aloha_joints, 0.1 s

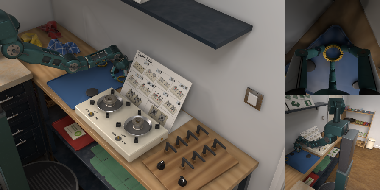R joints 10 48 47 22 -60 145, 681 -67 19, 1 0 -100, -94 -34 0, 52, tips 0 -32 152, 30 18 152, -31 18 152. Torso joints 689. Base. Camera -404 -1516 1343, 51 59 -63, 76 -66 0
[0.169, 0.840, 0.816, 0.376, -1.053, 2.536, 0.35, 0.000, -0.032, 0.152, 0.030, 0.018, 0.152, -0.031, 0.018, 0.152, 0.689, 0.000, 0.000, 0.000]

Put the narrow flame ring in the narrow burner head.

[0.170, 0.830, 0.921, 0.358, -1.143, 2.574, 0.25, 0.000, -0.021, 0.149, 0.017, 0.010, 0.148, -0.018, 0.010, 0.148, 0.689, 0.000, 0.000, 0.000]
